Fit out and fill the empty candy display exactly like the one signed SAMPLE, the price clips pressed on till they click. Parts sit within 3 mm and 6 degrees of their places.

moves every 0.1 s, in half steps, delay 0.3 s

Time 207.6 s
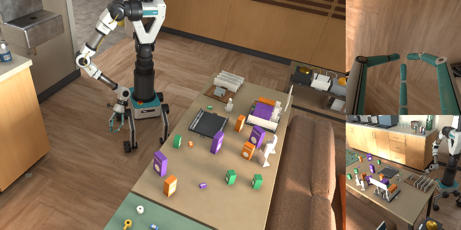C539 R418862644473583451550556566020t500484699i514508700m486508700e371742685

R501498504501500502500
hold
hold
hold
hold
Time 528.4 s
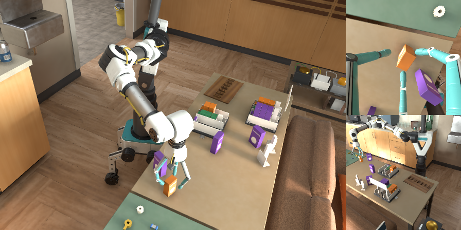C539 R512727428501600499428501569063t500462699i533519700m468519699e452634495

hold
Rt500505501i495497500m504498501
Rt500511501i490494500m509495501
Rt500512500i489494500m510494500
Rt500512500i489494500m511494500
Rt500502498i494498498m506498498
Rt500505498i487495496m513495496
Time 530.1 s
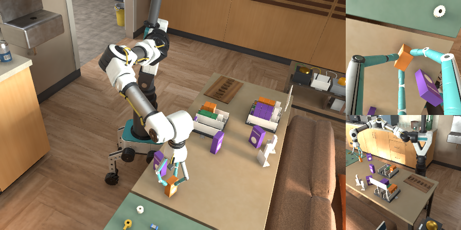C539 R512725428501600499428501569036t500482697i526509699m474510699e452633495

R553408605504492498500m522494494e488466521
R565434626504490498500e488474517
R572456638504490498500
R575468643504490498500
R577474645506490495500
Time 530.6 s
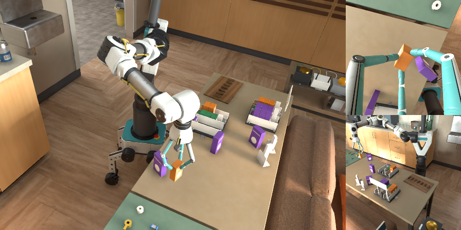C539 R519707439502600500425501566036t500482696i526509699m474510699e449625500

R575476647506490495500
R575476645506490495500i478495494
R575476645506488495500
R577476645506488495500
R577476647506488495500
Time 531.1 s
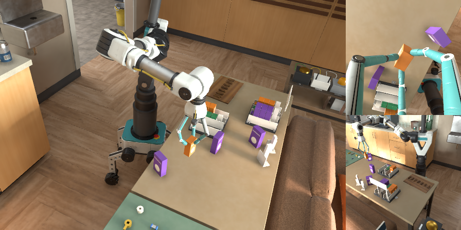C539 R533702466503600502421501561036t500482696i526509699m474510699e449621503

R577476647504488496500
R575476647504490496500
R575476645504490496500
R575476645506490495500m522495494
R575476645506490495500
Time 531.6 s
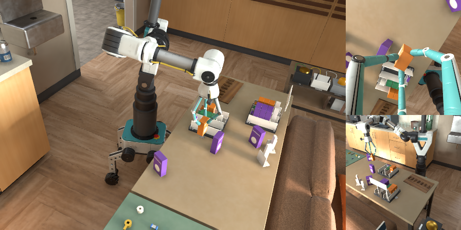C539 R547698492505600505417502555036t500483696i526510699m474510699e455619501

R575478647506490495500
R575488645506490495500
R575504643504490496500
R565536626504490496500
R550572600504492496500m523495494
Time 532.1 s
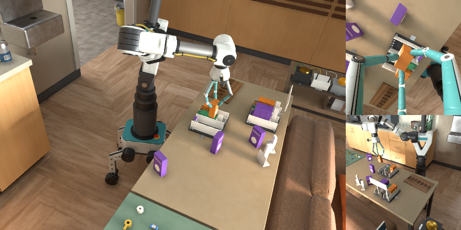C539 R564694522507599507413502549036t500483696i526510699m474510699e473613500

R531590567504494496500
R516584537504496496500
R506562516i477495494
hold
hold
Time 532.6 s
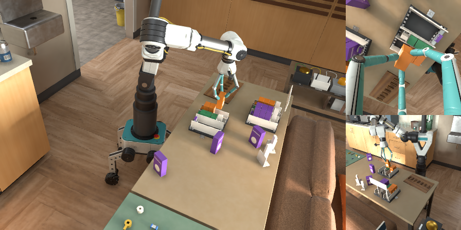C539 R575704543508599509410503544036t500483696i526510699m474510699e490609501

hold
Ri477495493
hold
hold
R494504505500500502500
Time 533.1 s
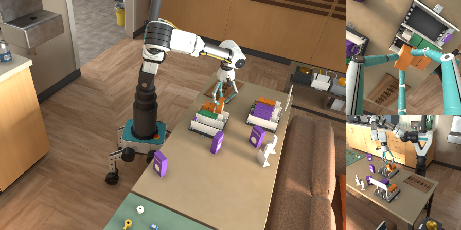C539 R575710544509599510410504543036t500483696i526510699m474510699e492610500

R489512509502498504500
R487516509
R489516507i477496493
R490510501500500502500
R492504497t500503499
R493500495
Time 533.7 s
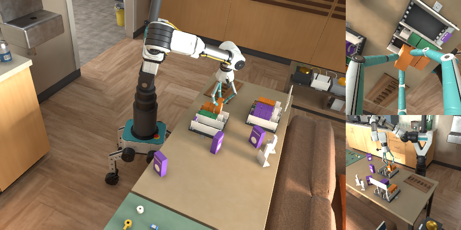C539 R574712545507599512410502543036t500483696i526510699m474510699e492611500

R496500496m523495493
R498502502498500500500
R501506506494500503500
R503512512488500505500
R506518518485500508500
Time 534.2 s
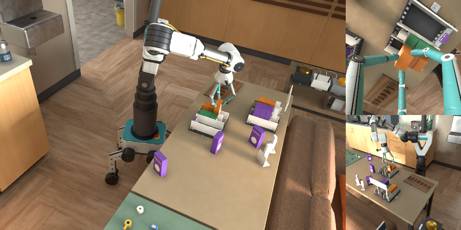C539 R573714544507599511410501543036t500483696i526510699m474510699e492612499

R506526521483500508500
R506532523483500508500
R504536518
R499538512
R499534506
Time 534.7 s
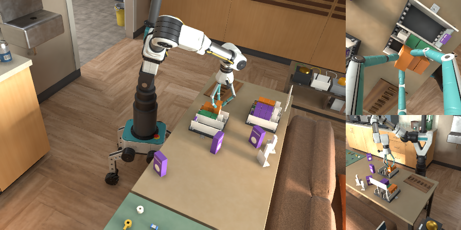C539 R574718546502600502410501543036t500483696i526510699m474510699e502605506

R496528504
R498518502
Ri483496496m517496496
R498502502t500501500i494499499m506499499
Rt500499500i501500500m499500500
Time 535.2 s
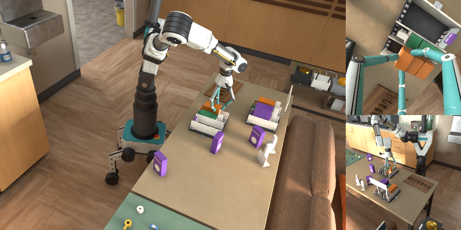C539 R574724547501600500410501543036t500483696i526510699m474510699e508604508

Rt500498500i501501500m499501500
Rt500498500i501501500m499501500
Rt500497500i501501500m499501500
R498498502498500500500t500492501i504504500m496504500
Rt500487502i506506500m494506500
Rt500488502i504506500m496506500
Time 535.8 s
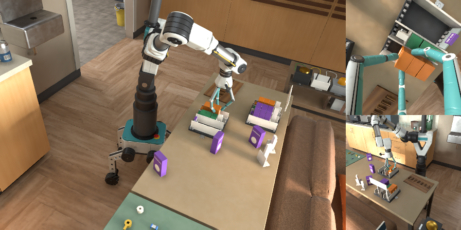C539 R574725547501600500410501543041t500481696i528511699m472511699e508604508

Rt500492501i500503500m500503500
Rt500496501
hold
hold
R500482502
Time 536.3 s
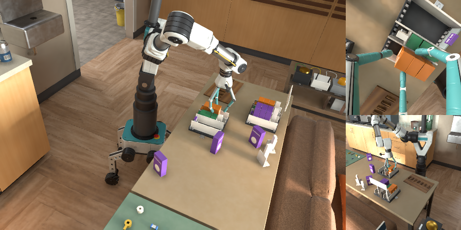C539 R574725547501600499410501543060t500464699i532518699m468518699e509604509

R504464498500502500500
R519434486500512500500
R537414468500524500500t500503500i498499500m502499500e472510485
R565420443500538500500t500508500i493497500m507497500e492516485
R589438423502548500500t500512500i490495500m510495500
R605464407502556500500t500510500i490495500m510495500
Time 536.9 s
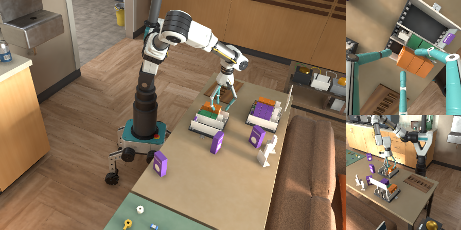C539 R576718545501600499412501547059t500465699i532518699m468518699e506603509

R617480400500560500500t500505500i496498500m504498500
R618490396500564500500i497498500m503498500e579530502
R620494396500566500500t500505499i495497499m505497499e584540500
R620498394500566498500t500501500i499499500m501499500e589548501
R620498394498566498500t500504499i496498499m504498499e593560501
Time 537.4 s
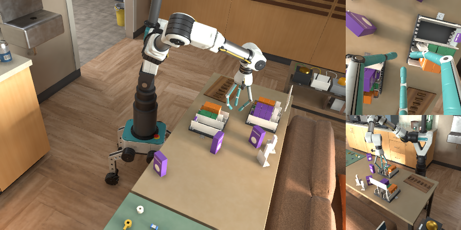C539 R593710530500600500431500572035t500477699i521512699m479512699e510605508

R620498396498564498500t500497501i502501501m499501501e599564508
R618500398498560498500
R613512400500556498500i502501501m498501501
R602524412500548498500
R576536434498536498500
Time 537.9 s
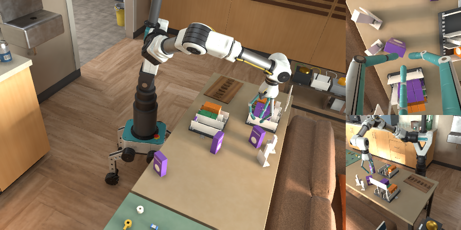C539 R619710507499600500472500596031t500478700i519511699m482511699e532616510

R546538459498522498500
R522526482
hold
hold
hold
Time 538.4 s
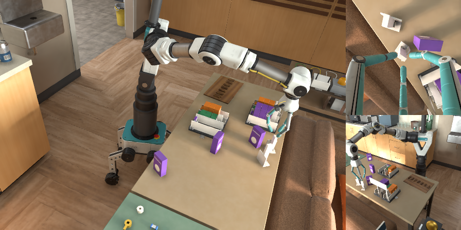C539 R634716494499600500495499600032t500477700i519511699m481511699e547627514

hold
R496498502
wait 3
R494498503
hold
hold
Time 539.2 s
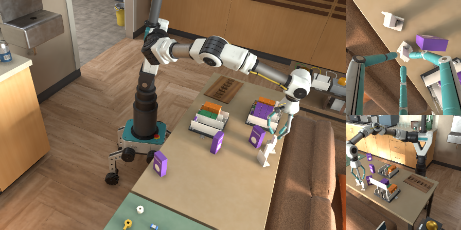C539 R634717494500600500495500600032t500477700i519511699m481511699e547627514

R496496502
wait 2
R500498504500508500500
R503504506498514500500
R503512506498514500500
R500522504
R498528502
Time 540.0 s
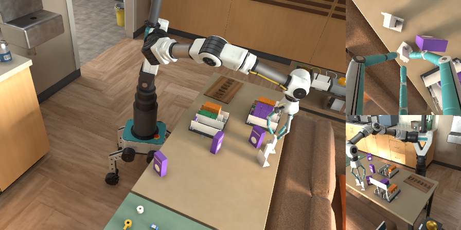C539 R634717494500600500497500600032t500477700i519511699m481511699e547627514

R496530502500502500500
R496522502
hold
hold
hold
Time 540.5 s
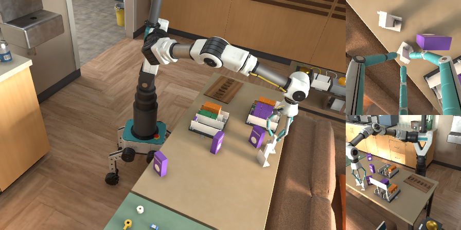C539 R635722494500600499502501600032t500477700i519511699m481511699e548629514

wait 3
R498496504
hold
hold
R498496502t500506500i495497500m505497500
R498496502t500512500i490494500m509494500
Rt500512500i490494500m510494500
Rt500506498i493496498m507496498
